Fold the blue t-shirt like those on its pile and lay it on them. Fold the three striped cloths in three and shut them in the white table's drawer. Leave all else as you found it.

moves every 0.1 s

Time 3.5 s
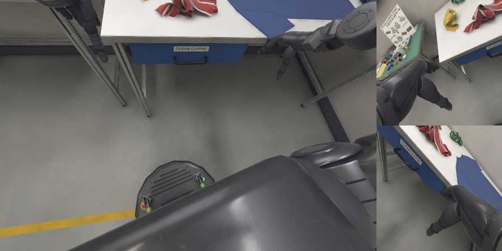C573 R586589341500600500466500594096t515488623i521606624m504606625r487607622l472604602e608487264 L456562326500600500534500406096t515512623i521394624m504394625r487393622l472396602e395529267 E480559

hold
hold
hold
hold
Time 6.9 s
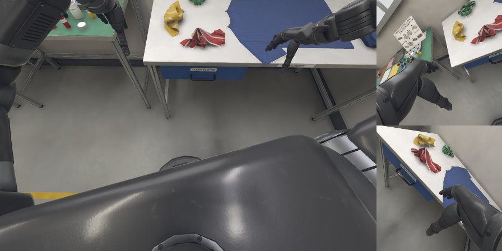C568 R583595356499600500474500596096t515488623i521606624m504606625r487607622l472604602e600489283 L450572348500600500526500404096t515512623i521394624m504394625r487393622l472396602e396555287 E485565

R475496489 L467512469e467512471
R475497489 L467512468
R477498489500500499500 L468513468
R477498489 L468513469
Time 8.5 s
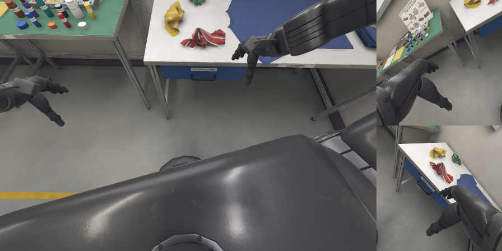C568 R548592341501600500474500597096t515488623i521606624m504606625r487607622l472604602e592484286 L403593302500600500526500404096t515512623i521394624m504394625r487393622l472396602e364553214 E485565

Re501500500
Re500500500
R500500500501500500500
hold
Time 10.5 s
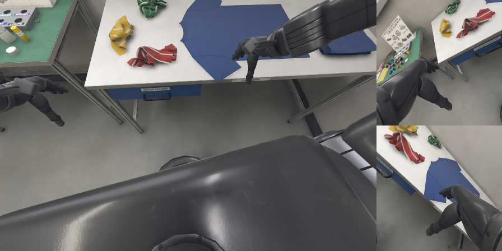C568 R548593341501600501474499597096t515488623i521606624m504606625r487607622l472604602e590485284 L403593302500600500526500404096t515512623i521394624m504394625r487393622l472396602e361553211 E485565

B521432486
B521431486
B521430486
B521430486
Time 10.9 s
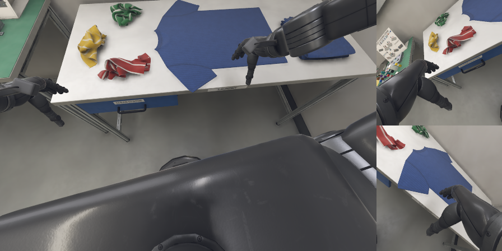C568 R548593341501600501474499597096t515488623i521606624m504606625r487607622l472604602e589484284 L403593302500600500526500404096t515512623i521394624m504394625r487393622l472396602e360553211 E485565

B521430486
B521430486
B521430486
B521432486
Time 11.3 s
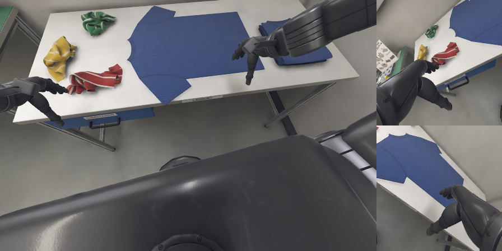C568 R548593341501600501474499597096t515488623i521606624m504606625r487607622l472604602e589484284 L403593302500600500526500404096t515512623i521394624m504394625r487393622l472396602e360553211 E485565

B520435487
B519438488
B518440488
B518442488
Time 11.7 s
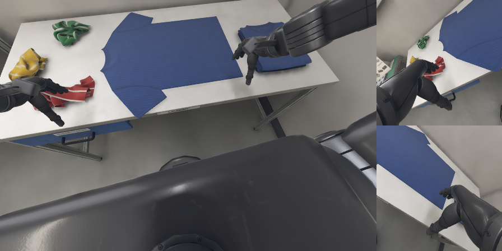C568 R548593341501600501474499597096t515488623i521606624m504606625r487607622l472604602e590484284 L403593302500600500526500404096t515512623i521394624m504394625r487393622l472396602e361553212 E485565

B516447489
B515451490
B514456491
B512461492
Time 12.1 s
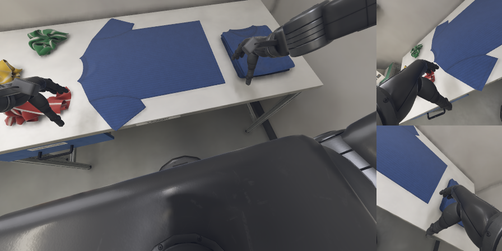C568 R548593341500600501474500596096t515488623i521606624m504606625r487607622l472604602e590484284 L403593302500600500526500404096t515512623i521394624m504394625r487393622l472396602e361553212 E485565

B511465493
B509470494
B508475495
B506481497
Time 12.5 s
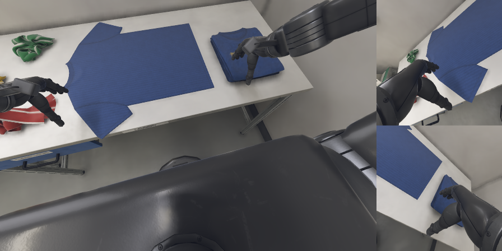C568 R548593341500600501474499597096t515488623i521606624m504606625r487607622l472604602e591484285 L403593302500600500526500404096t515512623i521394624m504394625r487393622l472396602e362553213 E485565

B504487498
B502493498
hold
hold
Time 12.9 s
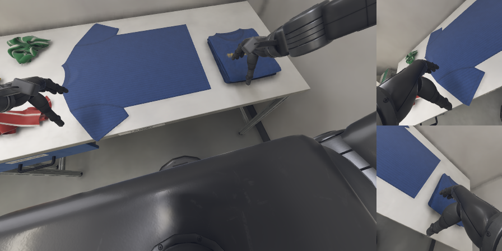C568 R548593341501600501474499596096t515488623i521606624m504606625r487607622l472604602e593484285 L403593302500600500526500404096t515512623i521394624m504394625r487393622l472396602e363553214 E485565

hold
hold
hold
E500499
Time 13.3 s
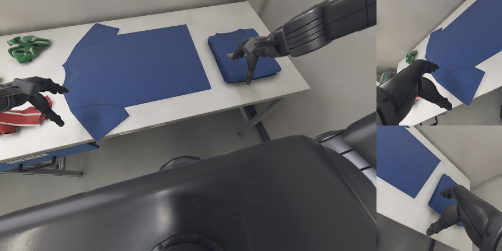C568 R548593341501600501474499597096t515488623i521606624m504606625r487607622l472604602e593484286 L403593302500600500526500404096t515512623i521394624m504394625r487393622l472396602e364553214 E485565

E502486
E506460
E510435
E512424
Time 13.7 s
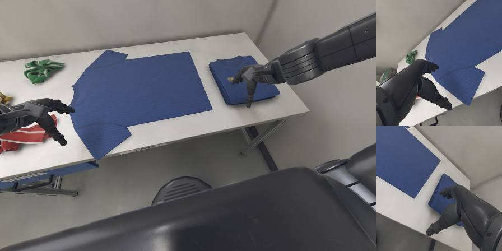C558 R551595337501600501476499597096t515488623i521606624m504606625r487607622l472604602e594487280 L405596302500600500524500403096t515512623i521394624m504394625r487393622l472396602e363556215 E486555

E510437
hold
hold
hold
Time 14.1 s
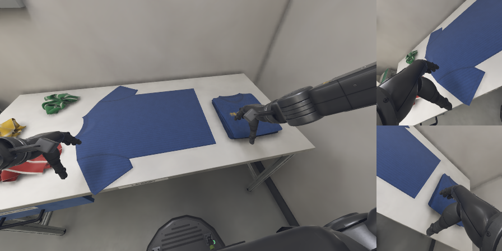C548 R554599333501600501479499598096t515488623i521606624m504606625r487607622l472604602e596491275 L407599302500600500521500402096t515512623i521394624m504394625r487393622l472396602e363559216 E488545

hold
hold
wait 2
R497504502t500505501i500495501m500494500r500495500l500496502 L502503501500498500500t500495501i500505501m500506500r500506500l500504502
R493508505t500511501i500489501m500489500r500489500l500492504e507512513 L504508501500496500500t500489501i500511501m500511500r500511500l500508504
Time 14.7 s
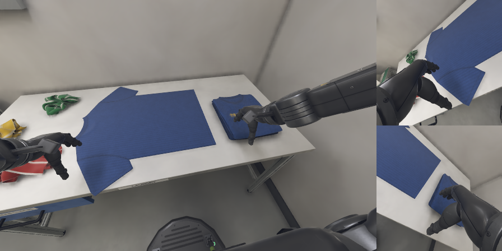C548 R553600334501600501479499598096t515491624i521602625m504602625r488603622l472602604e596491276 L408600302500600500523500403096t515509624i521398625m504398625r488397622l472398604e363559217 E488545

R489514508t500511501i500488501m500488500r500488500l500493504e511521521 L506514502500494500500t500488501i500512501m500512500r500512500l500507504
R486517510t500512500i500488500m500488500r500488500l500495502e512526526 L508517503500492500500t500488500i500512500m500512500r500512500l500505502
R485519511t500512500i500489500m500488500r500488500l501494503e510529528 L509518503500491500500t500488500i500511500m500512500r500512500l501506503
R485519511t500512500i500489500m500488500r500488500l501492503e508530527 L509519502500492500500t500488500i500511500m500512500r500512500l501508503
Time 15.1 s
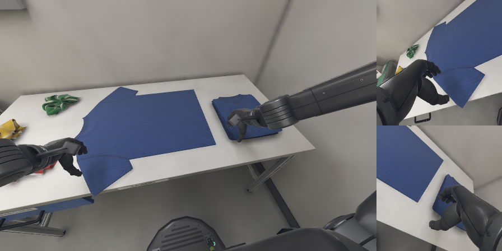C548 R547607338501600500479500598063t515507624i521585626m504586625r488586622l472593608e600501286 L411607303501600500534500406063t515492624i521415626m504414625r488414622l472407608e363564222 E488545

R484519510t500505500i500499500m500499500r500494500l500490502e505530526 L508519502500492500500t500495500i500501500m500501500r500506500l500509502
R485518510t501516499i500493500m500496500r500495500l500490501e502529524 L508518501500491500500t501484499i500507500m500503500r500504500l500510501
R485518510500500501500t500502500i500497500m500496500l500497500e499527523 L508518501500491501500t500498500i500504500m500504500r500502500l500504500
R485518510t500506499i500495499r500498500l500498500e494523522 L509518501500492501500t500493499i500506499r500502500l500502500
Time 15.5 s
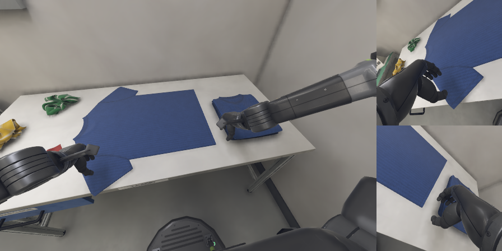C548 R540616342501600500479500598048t515517624i521579626m504580625r488580622l472583609e600513297 L414616304500600500546500411047t516482624i521421626m504419625r488419622l473417609e365572228 E488545

R484519510t499496500i500500499 L509519502500492500500t499504500i500500499l500501500
R484519510i500501500 L508519502499491500500i500499500
R484518510 L508518502499491500500
R485519510e488520518 L509518501500491500500t500502500
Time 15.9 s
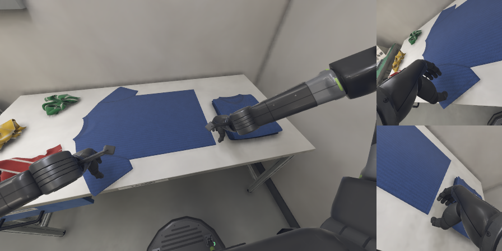C548 R533624347500600500479500598050t515515624i521580625m504579625r488580622l472582609e594520306 L418624304500600500557500418049t515485624i521421625m504421625r488420622l473418609e368580235 E488545

R485519510e490525517 L508519501500491500500
R485518509e490522515 L508518501500492500500
R488514507 L507514501500494501500
R491510505 L505510500500495501500
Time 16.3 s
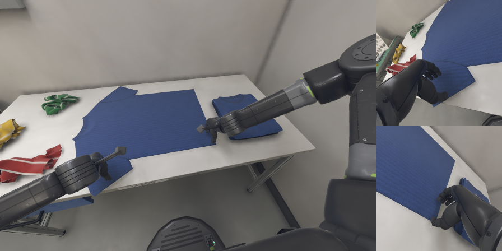C548 R527631350500600500479500598050t515515624i521580625m504579625r488580622l472582609e589529312 L421631305500600500565500424050t515486624i521421625m504421625r488420622l473418609e372587239 E488545

R495504502 L503504500
hold
hold
hold
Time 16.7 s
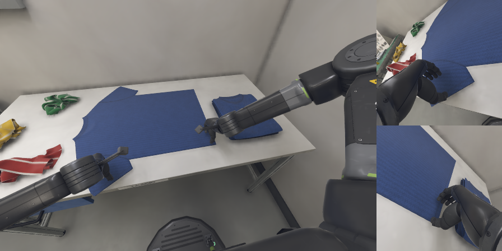C548 R526632351500600500479500598050t515515624i521580625m504579625r488580622l472582609e588530314 L421632305499600500567500425050t515486624i521421625m504421625r488420622l473418609e373589241 E488545

hold
hold
hold
R501498499 L500498499
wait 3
R501501500 L500501500
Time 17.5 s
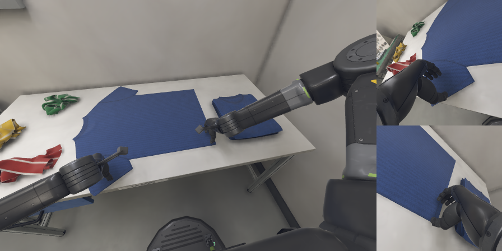C548 R526632351500600500479500598050t515515624i521580625m504579625r488580622l472582609e588530313 L421632305499600500567500425050t515486624i521421625m504421625r488420622l473418609e373588240 E488545

R500503500 L500503500
R500506500 L501506499
R500508500 L501508499
R500508500 L500509500
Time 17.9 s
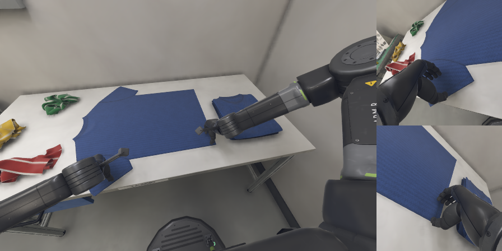C548 R526634351500600500479500598050t515515624i521580625m504579625r488580622l472582609e588532314 L421634305499600500567500425050t515486624i521421625m504421625r488420622l473418609e374589240 E488545

R500508500 L500508500
R500506500 L500506500
R501504500 L501504500
R501502500e498498501 L500502499
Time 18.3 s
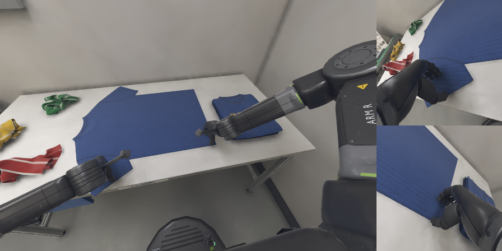C548 R526637351500600500479500598050t515515624i521580625m504579625r488580622l472582609e587534315 L421637305499600500567500425050t515486624i521421625m504421625r488420622l473418609e374590239 E488545

L500500499
hold
hold
R500501499 L501500499
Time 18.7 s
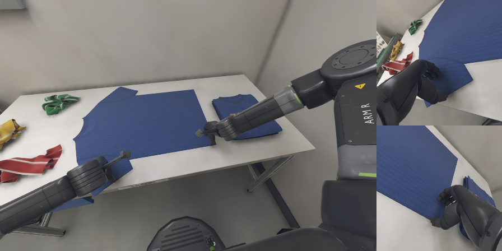C548 R526638351500600500479500598050t515515624i521580625m504579625r488580622l472582609e586534316 L421638305499600500567500425050t515486624i521421625m504421625r488420622l473418609e374591239 E488545

R500502499e495500502 L501502499
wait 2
Ri500499500
R501501499
R501502499 L500501500
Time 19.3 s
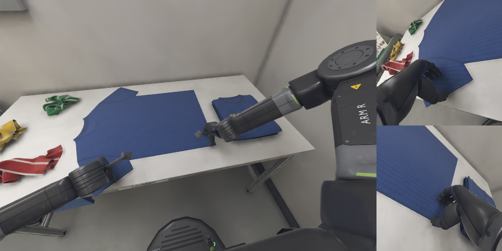C548 R526639352500600501479499598050t515515624i521579625m504579625r488580622l472582609e585534316 L421639306499600500567501425050t515485624i521421625m504421625r488420622l473418609e374591239 E488545

R501504499 L500503500
R501506499 L500505499
L500506499
R501506499t501500500m500501500
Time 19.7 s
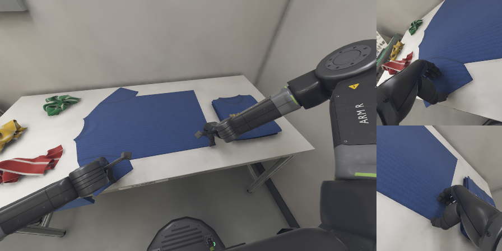C548 R526639352500600502479498598049t514514624i521579625m504579625r488580622l472582609e584534317 L421639306499600501567501425050t515486624i521421625m504421625r488420622l473418609e374591240 E488545

Lt501500501
Rm500501501 Li500499500
Rt501503500i500497500m500499501r500497500l500498500 Lt500497500i500502500m500502500r500503500l500502500
R501505499t501505500i500495500m500496500r500495500l500496500 L500504500t500495500i500505500m500505500r500505500l500504500
R501503499m500496500r500495500l500496500 L500503500r500505500l500504500
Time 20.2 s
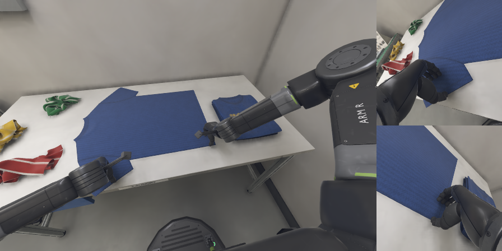C548 R526639352500600502479498598045t515517624i521577625m504577625r488576622l472579609e584534317 L421639306499600500567501425046t514484624i521423625m504424625r488424622l473421609e374591240 E488545

Rt500505500i500495500m500496500r500495500l500496500 Lt500495500i500505500m500504500r500505500l500504500
Rt500504500i500495500m500496500r500495500l500496500 L500503499t501495500i500505500m500504500r500505500l500504500
Rm500496500r500495500l500496500 Li500505500m500504500r500505500l500504500
Rt500503500i500495500m500496500r500495500l500496500 Lt501495500i500505500m500504500r500505500l500504500
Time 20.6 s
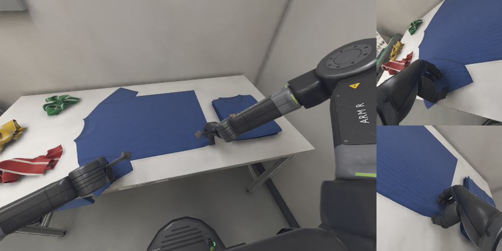C548 R526639352500600501479499598037t515521624i521574625m504572625r488570622l472574609e584534317 L421639306499600500567501425037t515480624i521428625m504428625r488430622l472426609e374591240 E488545

Rt500504500m500496500r500495500l500495500 Li500505500m500504500r500505500l500505500
Ri500496500m500496500r500495500l500495500 Lt500495500i500505500m500504500r500505500l500505500
Rt500504500i500495500m500496501r500495500l500495500 Lt500495500i500505500m500504500r500505500l500505500
Rt500504500m500496500r500495500l500495500 Lt500495500i500505500m500504500r500505500l500505500
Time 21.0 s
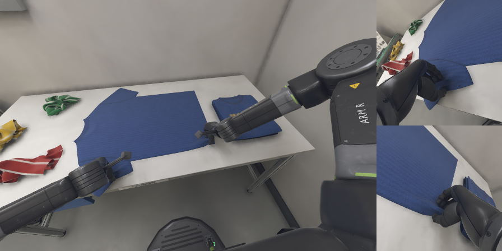C548 R526639352500600501479499598028t515525624i521569625m504568625r488563622l472567609e584534317 L421639306499600500567501425027t514476625i521434625m504433625r488436622l472433609e374591240 E488545

Rt500504500i500496500m500496500r500494500l500494500 Lt501495500i500505500m500504500r500505500l500505500
Rt500504500i500496500m500496500r500494500l500494500 Lt501495500i500506500m500504500r500505500l500506500
Rt500504500i500496500m500496500r500494500l500494500 Lt500494500i500506500m500504500r500505500l500506500
Rt500504500i500496500m500496500r500494500l500494500 Lt500494500i500506500m500504501r500506500l500506500
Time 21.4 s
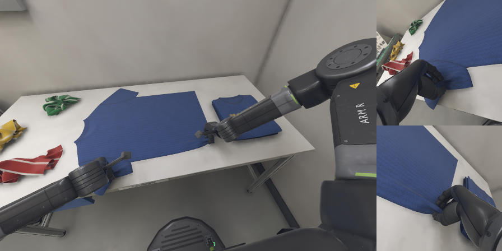C548 R526639352500600501479499598019t515530624i521565625m504563625r488556622l472560610e584534317 L421639306499600501567501425016t515470625i521440626m504438625r488443622l472440609e374591240 E488545

Rt500504500i500496500m500496500r500494500l501494500 Lt500494500i500506500m500504501r500506500l500506500
Rt500504500i500496500m500496500r500494500l501494500 Lt500494500i500507500m500505500r500506500l500506500
Rt500505500i500496500m500496500r500494499l500494500 Lt500494500i500507500m500506500r500506499l501506500
Rt500505500i500496500m500496500l500494500 Lt500493500i500508499m500506500r500506499l501506500
